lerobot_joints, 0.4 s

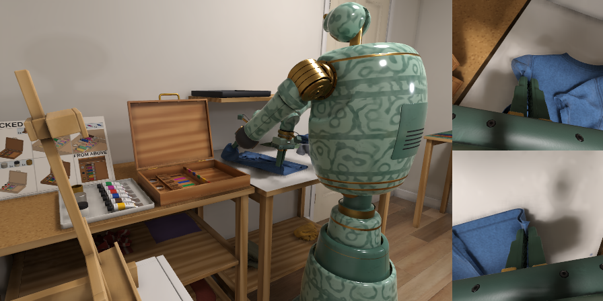R joints 89 1 -112 106 -134 78 -96, 336 71 54, 9 13 -99, -9 99 12, 5. L joints 52 14 -59 87 35 -106 96, 612 113 93, 67 23 -71, 22 -97 -11, 4. Torso joints 332. Base. Camera -511 951 397, 80 -56 -23, -57 -82 0
{"right_j1.pos": 89.5, "right_j2.pos": 1.3, "right_j3.pos": -111.9, "right_j4.pos": 105.5, "right_j5.pos": -134.0, "right_j6.pos": 77.9, "right_j7.pos": -95.7, "right_grip.pos": 4, "left_j1.pos": 52.5, "left_j2.pos": 13.7, "left_j3.pos": -58.6, "left_j4.pos": 86.9, "left_j5.pos": 35.3, "left_j6.pos": -106.2, "left_j7.pos": 96.2, "left_grip.pos": 4, "t1.pos": 332.3, "forward.pos": 0.0, "left.pos": 0.0, "turn_left.pos": 0.0}

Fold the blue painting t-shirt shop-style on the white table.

{"right_j1.pos": 88.9, "right_j2.pos": 6.3, "right_j3.pos": -111.7, "right_j4.pos": 110.0, "right_j5.pos": -136.7, "right_j6.pos": 74.9, "right_j7.pos": -93.9, "right_grip.pos": 3, "left_j1.pos": 54.6, "left_j2.pos": 10.2, "left_j3.pos": -61.3, "left_j4.pos": 84.0, "left_j5.pos": 34.8, "left_j6.pos": -105.3, "left_j7.pos": 91.3, "left_grip.pos": 5, "t1.pos": 332.3, "forward.pos": -0.1, "left.pos": 0.1, "turn_left.pos": 0.0}
